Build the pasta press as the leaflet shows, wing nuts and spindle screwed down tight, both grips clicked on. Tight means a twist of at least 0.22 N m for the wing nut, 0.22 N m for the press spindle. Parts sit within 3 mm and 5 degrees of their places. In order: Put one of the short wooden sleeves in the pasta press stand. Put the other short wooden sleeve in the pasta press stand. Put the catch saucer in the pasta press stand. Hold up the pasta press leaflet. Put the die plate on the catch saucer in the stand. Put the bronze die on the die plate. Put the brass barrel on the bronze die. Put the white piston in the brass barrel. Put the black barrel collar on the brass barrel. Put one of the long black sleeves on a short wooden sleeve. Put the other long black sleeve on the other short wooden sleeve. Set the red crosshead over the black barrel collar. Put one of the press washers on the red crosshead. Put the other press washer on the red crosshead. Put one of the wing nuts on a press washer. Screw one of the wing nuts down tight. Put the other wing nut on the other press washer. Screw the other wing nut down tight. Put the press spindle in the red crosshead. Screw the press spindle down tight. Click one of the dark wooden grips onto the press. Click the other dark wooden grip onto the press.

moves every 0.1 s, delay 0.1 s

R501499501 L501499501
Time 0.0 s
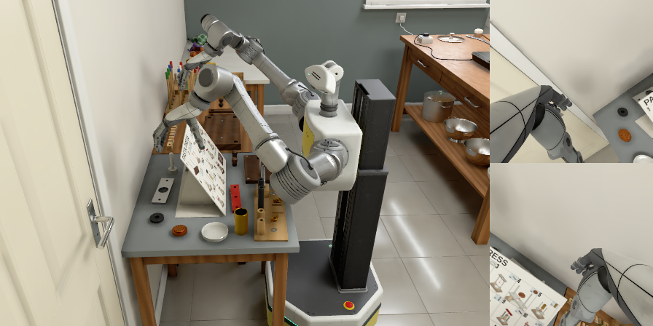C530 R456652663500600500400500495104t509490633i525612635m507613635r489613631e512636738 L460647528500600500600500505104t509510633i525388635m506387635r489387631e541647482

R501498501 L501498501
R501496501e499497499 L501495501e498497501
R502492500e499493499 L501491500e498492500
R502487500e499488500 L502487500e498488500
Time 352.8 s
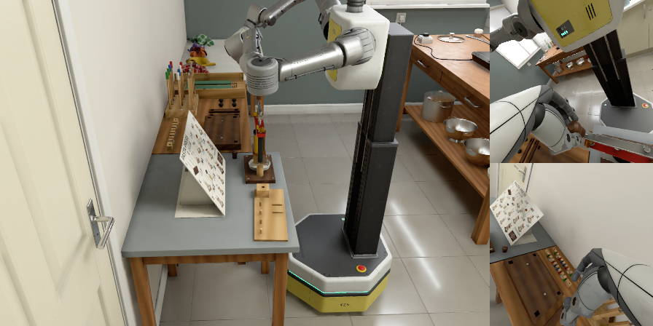C530 R498656781500600500411500455020t516526622i517576623m507547580r489543571e596580831 L520660672500600499426500432020t515469634i525433635m506433635r489453560e522609574

L502504498t500483495
L501506498501500500500t500483495
L501507498t500483495
L501506499501500501500t500483495
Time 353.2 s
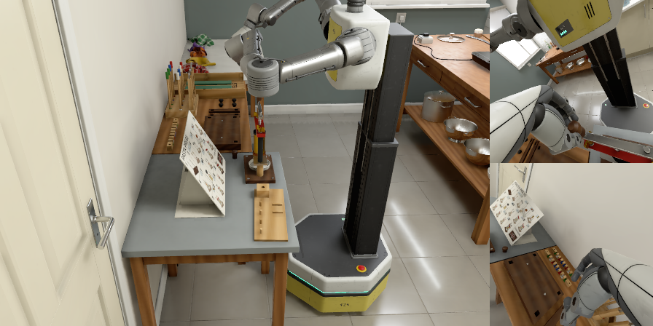C530 R498656781500600500411500455020t516526622i517576623m507547580r489543571e596580831 L521661671501600500426501432020t515469634i525433635m506433635r489453560e522611573

L502506499t500483495e500501501
L502504499t500483495
L501502499t500483495
L501500499t500483495
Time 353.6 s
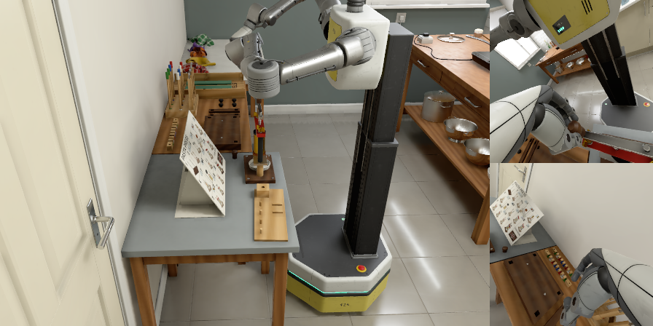C530 R498656781500600500411500455020t516526622i517576623m507547580r489543571e596580831 L521664671500600501426501432020t515469634i525433635m506433635r489453560e523612573

Lt500483495
Lt500483495
L501501499t501474491i498513496m500512495r500501501
L501504499t502465486i498517494m499517492
L501506499t502465485
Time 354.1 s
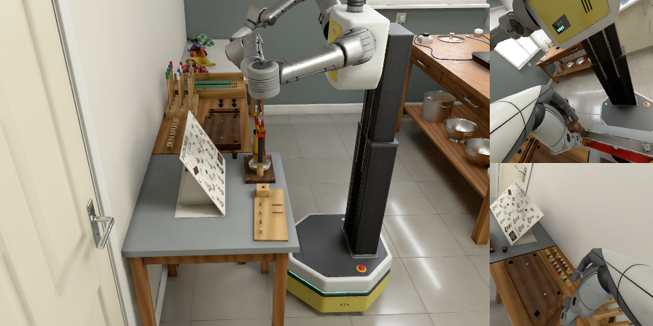C530 R498656781500600500411500455020t516526622i517576623m507547580r489543571e596580831 L521665671500600501426501432019t515468634i525433635m507434635r489453561e523612573

L501507499t502464485i497519493m499518492
L501508499t502465485r500500499
L502509498t502466485
L502510498t502465485m500516493
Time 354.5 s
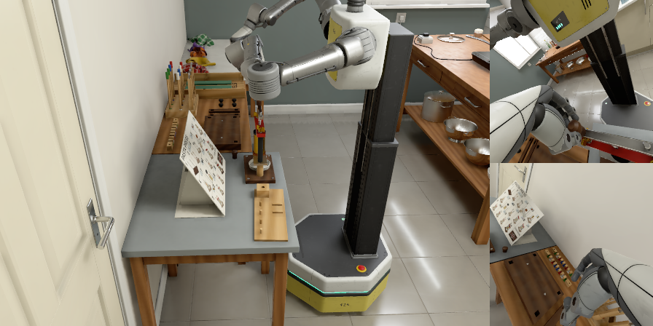C530 R498656781500600500411500455020t516526622i517576623m507547580r489543571e596580831 L521666672500600502426501432017t516467634i527433635m505435635r489454561e523613573

Lt504465485m500516492
Lt504465485
Lt504465485
Lt504465485
R501499499 L502507498t503468488i496517494m501514494
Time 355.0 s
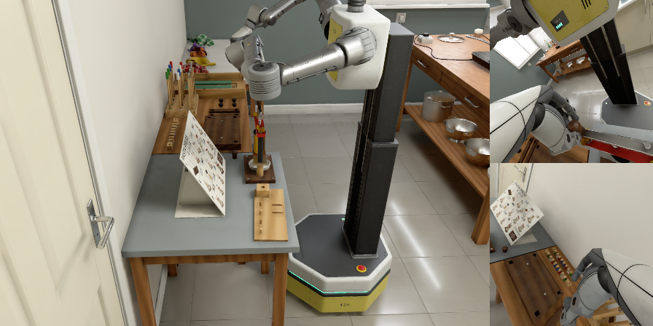C530 R498656781500600500411500455020t516526622i517576623m507547580r489543571e596581832 L521667672499600502426501432017t516468634i527433635m505436634r489454560e523614573

L502504498t503471489i497515494m501513494
L502500498t503473490i497514495m500512495
L502497498t503474491
L502496498t502475492i497513496m500512495
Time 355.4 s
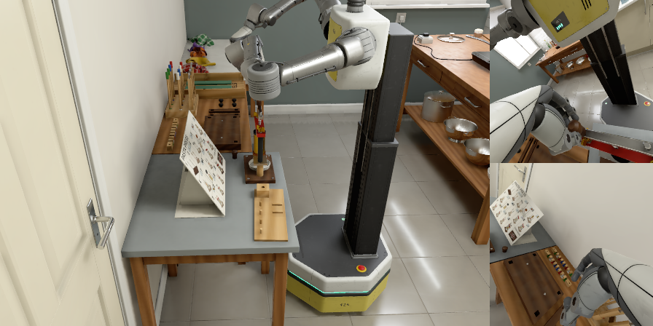C530 R498657781500600500411500455020t516526622i517576623m507547580r489543571e596581832 L520666672500600501426501432018t516468634i527433635m506435635r489454560e523613573

Lt502476492
Lt502476492
Lt502477492
Lt502477492
Lt501488497i498507498m500506498
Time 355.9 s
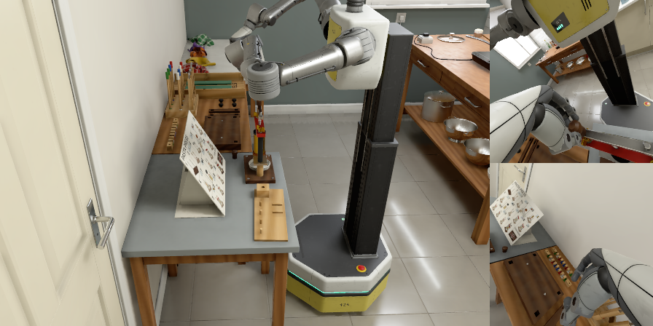C530 R498657781500600500411500455020t516526622i517576623m507547580r489543571e596580831 L520666672500600501426501432018t516468634i527433636m507435635r489454560e523613573

Lt500499500i500499500m500501500
Lt500501500m500499500
Li500499500
Lt500500499i500499500m500499500
Lt500500499
Lt499504500i500495500m500495499r500500501
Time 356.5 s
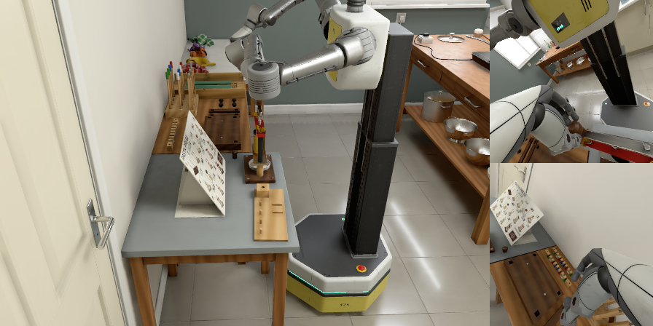C530 R498656780500600500411500455020t516526622i517576623m507547580r489543571e596580831 L521665671500600501426501432023t515470634i527431636m506432636r489454560e523613573

Lt499508500i499492500m500490499r500502505
Lt499509501i499491500m500487499r500501506
Lt499505500m500492500r500501506
Lt500501500m500498500r500501506
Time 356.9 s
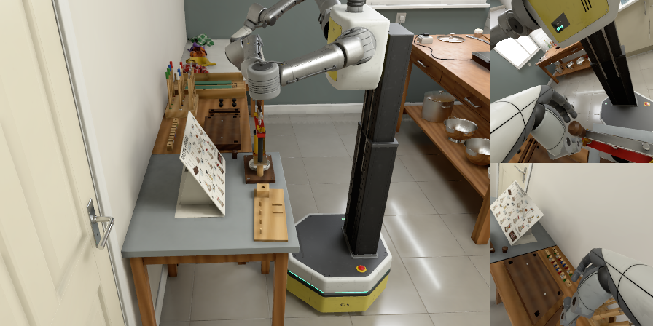C530 R498656780500600500411500455020t516526622i517576623m507547580r489543571e596580831 L521665671500600501426501432040t514478634i526423636m506421635r489455565e523613573

Lr500501505
L501495499
L500487500
L495483506r500500501
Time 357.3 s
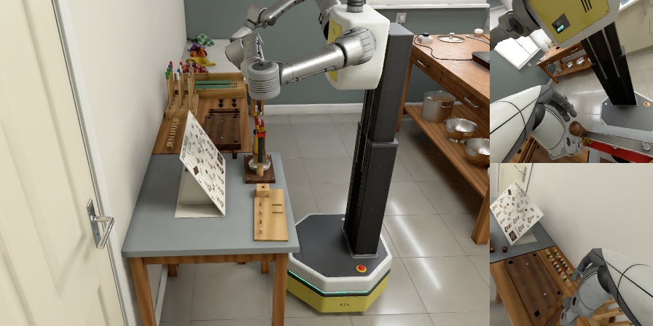C530 R498657780500600500411500455020t516526622i517576623m507547580r489543571e596580831 L521664671500600501426501432041t514478634i526421636m506421635r489456571e523613573

L486485516500499500500
L477494525500497500500
L469504532500495500500
L469519528500494500500e488509531
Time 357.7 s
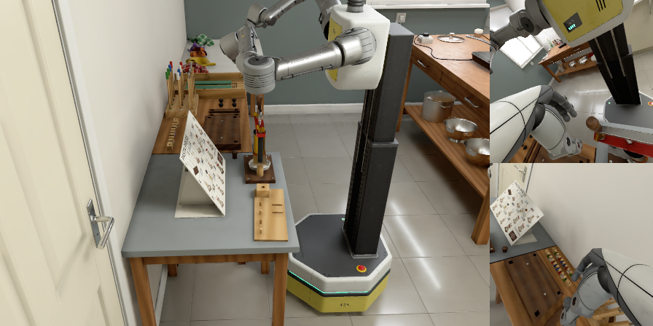C530 R498656781500600500411500455020t516526622i517576623m507547580r489543571e596580831 L513660679500600501428501430041t514478634i526421636m506421635r489456571e519610579

L475535518500493500500
L483546507500492501500
L489552500500492501500
L491554497500492501500
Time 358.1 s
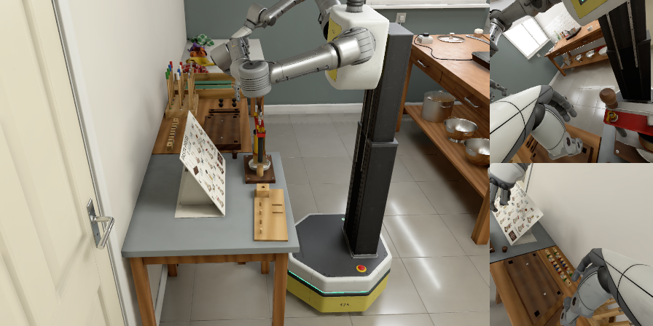C530 R498657781500600500411500455020t516526622i517576623m507547580r489543571e596580831 L503675686501600500436501424041t514478634i526421636m506421635r489456571e516617588

L491554498500493501500e506529505
L490554499500493502500e507527505
L490554499500492502500e508529506
L491554498500492501500e509530507
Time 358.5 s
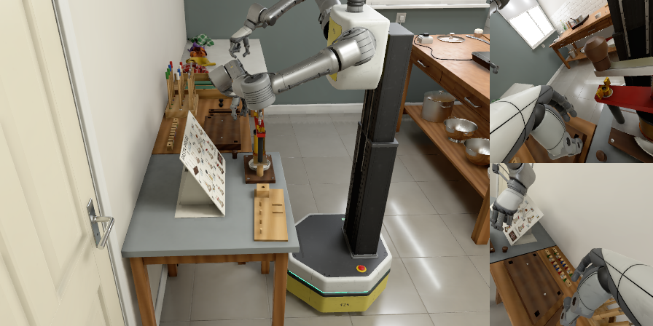C530 R498656781500600500411500455020t516526622i517576623m507547580r489543571e596580831 L499697686501600500444500417041t514478634i526421636m506421635r489456571e519629590

L491554497501493501500e509530509
L491553498501494501500
L492551498500495501500
L495543498500497501500
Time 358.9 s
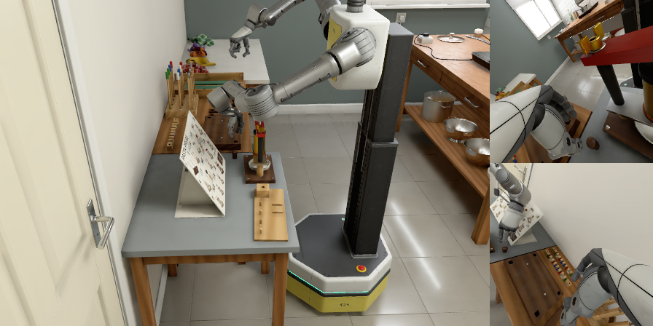C530 R498656780500600500411500455020t516526622i517576623m507547580r489543571e596580831 L494719686501600500452501412041t514478634i526421636m506421635r489456571e522641594

L498532498
L499519499
hold
L501501499
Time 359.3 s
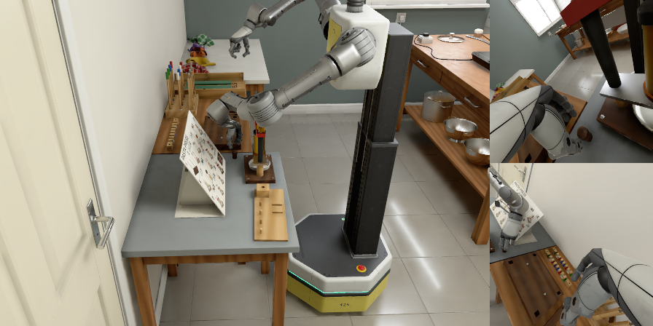C530 R498657781500600500411500455020t516526622i517576623m507547580r489543571e596580831 L493731686500600500453500412041t514478634i526421636m506421635r489456571e525649599

hold
hold
L501506498
L502512497500499500500
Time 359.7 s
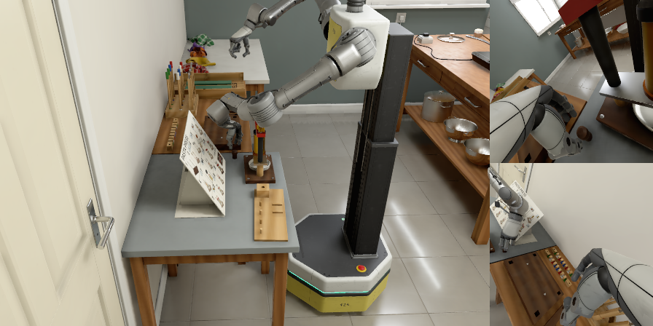C530 R498656780500600500411500455020t516526622i517576623m507547580r489543571e596580831 L493731686500600500453500411041t514478634i526421636m506421635r489456571e525649599

L502516498
L502516499
L501514499
L501510499
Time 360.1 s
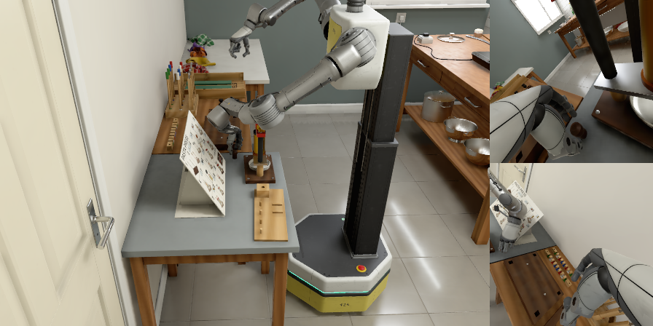C530 R498656780500600500411500455020t516526622i517576623m507547580r489543571e596580831 L493738685500600500454500411041t514478634i526421636m506421635r489456571e527652601

L501505499e499500505
hold
hold
hold
